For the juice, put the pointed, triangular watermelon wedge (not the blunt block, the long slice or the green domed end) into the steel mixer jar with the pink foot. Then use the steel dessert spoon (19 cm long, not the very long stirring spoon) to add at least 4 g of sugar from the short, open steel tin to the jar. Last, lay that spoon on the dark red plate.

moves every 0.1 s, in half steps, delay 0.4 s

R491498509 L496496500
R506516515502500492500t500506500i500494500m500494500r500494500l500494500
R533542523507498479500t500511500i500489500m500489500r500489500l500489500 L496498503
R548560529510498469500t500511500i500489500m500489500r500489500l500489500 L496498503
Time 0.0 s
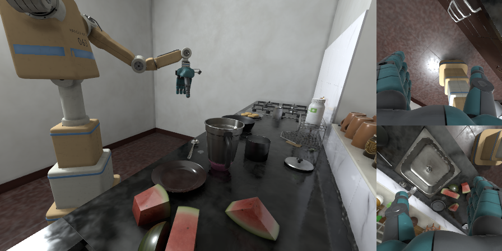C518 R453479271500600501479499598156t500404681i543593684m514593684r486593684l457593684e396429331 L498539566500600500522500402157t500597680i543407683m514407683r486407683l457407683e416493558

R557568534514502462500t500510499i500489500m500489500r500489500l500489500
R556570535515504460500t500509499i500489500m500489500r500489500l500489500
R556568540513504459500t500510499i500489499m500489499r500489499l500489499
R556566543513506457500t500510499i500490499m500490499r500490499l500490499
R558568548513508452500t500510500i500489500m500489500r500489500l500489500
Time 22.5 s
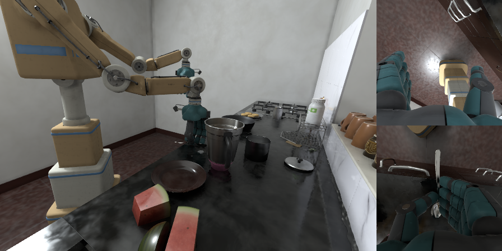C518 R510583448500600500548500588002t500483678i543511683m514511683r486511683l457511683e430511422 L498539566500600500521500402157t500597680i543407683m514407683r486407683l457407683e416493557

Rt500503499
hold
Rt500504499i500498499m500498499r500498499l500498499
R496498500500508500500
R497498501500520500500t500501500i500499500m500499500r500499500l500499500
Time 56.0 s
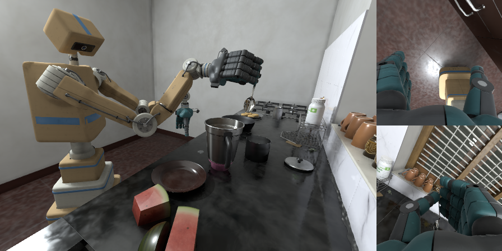C518 R567504425590505458468442425000t500488680i543512683m514512683r486512683l457512683e455557423 L498611566500600500521500402157t500597680i543407683m514407683r486407683l457407683e417569559

R522588514505478503500t500513495r500494498
R511588504515484497500
R505586496524488490500
R498580487527492488500
R493574484527496488500
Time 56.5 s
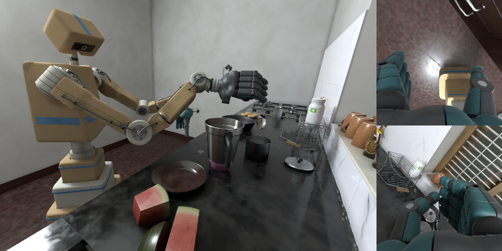C518 R579525435598512488498440420000t500488680i543512683m514512683r486512683l457512683e452562414 L498611566500600500521500402157t500597680i543407683m514407683r486407683l457407683e417569559

R492558486518500492500
R492546489
R492532489491500504500
R492526489479500509500
R495516493472500514500
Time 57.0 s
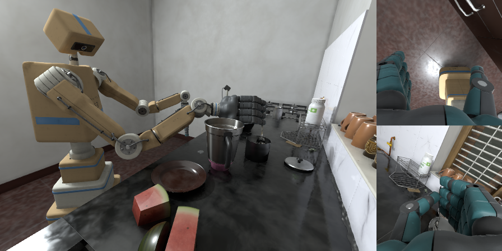C518 R580547433600505497499458409000t500488680i543512683m514512683r486512683l457512683e443574408 L497611566500600500521500402157t500597680i543407683m514407683r486407683l457407683e417569559

R499516497468500517500
R504512509467500518500
R509506521468500517500
R511496529468500517500
R512494532466502516500
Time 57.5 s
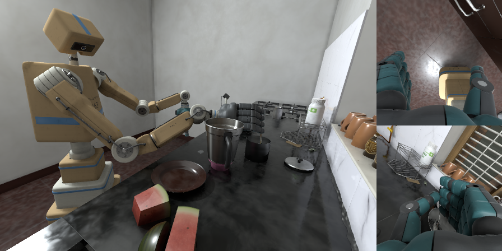C518 R579554430599511496503445416000t500488680i543512683m514512683r486512683l457512683e440577406 L497611566500600500521500402157t500597680i543407683m514407683r486407683l457407683e417569559

R513490530467502514500
R512494527467502514500
R512496525466502511500
R510498524467504509500
R507496524470506504500
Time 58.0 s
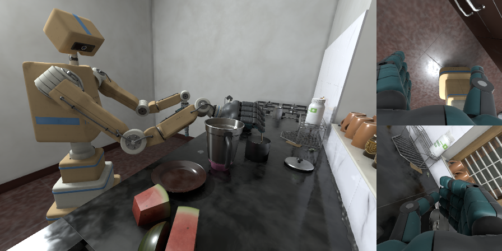C518 R583557437597524490512423438000t500488680i543512683m514512683r486512683l457512683e445572414 L498611566500600500521500402157t500597680i543407683m514407683r486407683l457407683e417569559

R504492525472506501500
R500490525471506498500
R496486523472506493500
R497484519470506493500
R498482512470504493500
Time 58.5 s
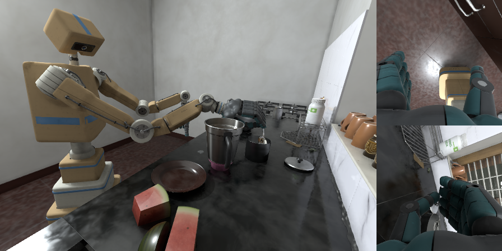C518 R586557443594527479517409463000t500488680i543512683m514512683r486512683l457512683e450564426 L498611566500600500521500402157t500597680i543407683m514407683r486407683l457407683e417569559

R498484508476504494500
R497488501485502494500
R497490501491500495500
R496496498
hold
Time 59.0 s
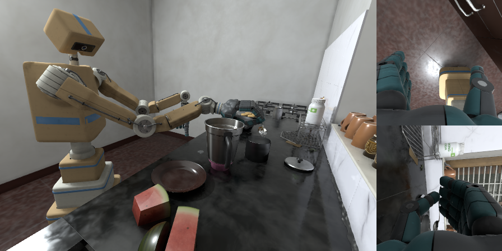C518 R587554449594514468511401488000t500488680i543512683m514512683r486512683l457512683e450561435 L497611566500600500521500402157t500597680i543407683m514407683r486407683l457407683e417569559

hold
hold
hold
hold
hold
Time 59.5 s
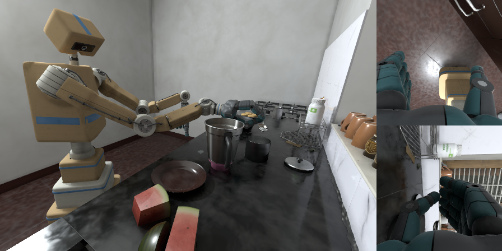C518 R587553449594510467508401494000t500488680i543512683m514512683r486512683l457512683e450561436 L497611566500600500521500402157t500597680i543407683m514407683r486407683l457407683e417569559

hold
hold
R485472485497508501500
R475448470497518501500
R467434464497522501500
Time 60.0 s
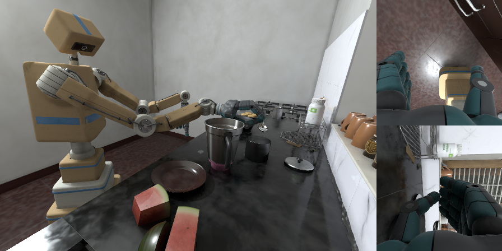C518 R587553449594510467508401494000t500488680i543512683m514512683r486512683l457512683e450561436 L497611566500600500521500402157t500597680i543407683m514407683r486407683l457407683e417569559

R464436457496524503500
R461442451495528504500
R458450447494532503500
R453464444495536502500
R452476442495538502500
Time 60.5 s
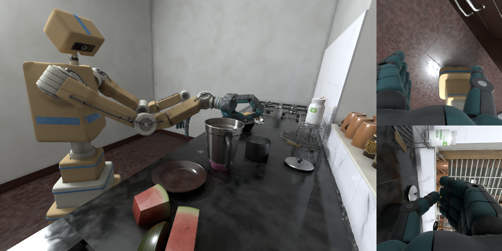C518 R582543443589510456509401494000t500488680i543512683m514512683r486512683l457512683e451560437 L497611566500600500521500402157t500597680i543407683m514407683r486407683l457407683e417569559

R453492440495538502500
R451502439495536502500
R457504446500532496500
R463498455505526487500
R472488468510518478500
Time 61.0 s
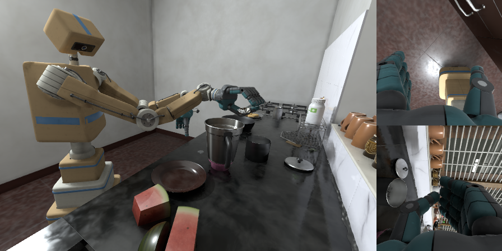C518 R571534428571510431510401496000t500488680i543512683m514512683r486512683l457512683e453555438 L497611566500600500521500402157t500597680i543407683m514407683r486407683l457407683e417569559

R477478480516510470500
R483470489520504463500
R484466491520502461500
R482466490520502461500
R478468490520500461500
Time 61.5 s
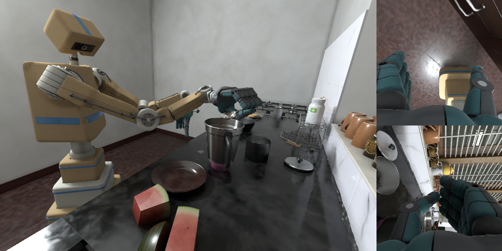C518 R562534416555507417497401490000t500488680i543512683m514512683r486512683l457512683e454554437 L498611566500600500521500402157t500597680i543407683m514407683r486407683l457407683e417569559

R473468487519500462500
R468470484519500462500
R466470483519500462500
R466470483518500464500
R466470483518502464500
